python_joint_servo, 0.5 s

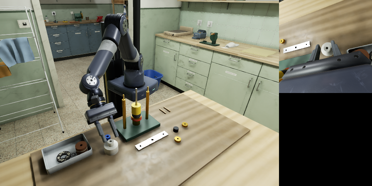R joints 65 49 69 54 44 93, 441 -520 903, 69 -15 -71, -21 -98 0, 38. Torso joints 436. Base. Camera 849 -804 1360, -59 65 -48, 73 68 1
arm.servo_j([1.134, 0.863, 1.211, 0.937, 0.775, 1.618])
arm.gripper.move(0.038)
torso.move(0.436)
base.move(0.000, 0.000, 0.000)

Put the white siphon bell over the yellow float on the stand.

arm.servo_j([1.135, 0.896, 1.225, 0.978, 0.749, 1.563])
